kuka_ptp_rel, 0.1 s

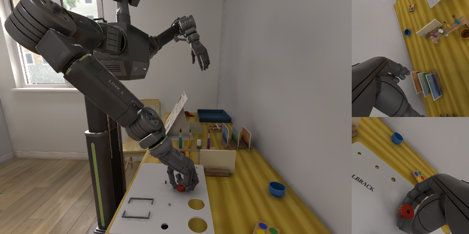R joints 80 83 -129 102 14 -16 78, 407 -439 103, 0 -1 -100, 100 5 0, 21, tips 13 22 104, 20 56 105, 5 56 105, -8 34 56, -18 33 50. L joints 132 37 -112 128 -84 69 -155, 403 102 440, 6 47 -88, -56 74 36, 81, tips 13 10 103, 18 -89 104, 3 -90 105, -11 -90 102, -24 -88 86. Torso joints 848. Base. Camera 472 -848 406, -19 95 -25, 98 19 0

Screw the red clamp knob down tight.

R: PTP_REL {A1 0.06, A2 -0.01, A3 0.14, A4 0.37, A5 0.35, A6 -0.95, A7 0.36}
R: GRIP(5.4)
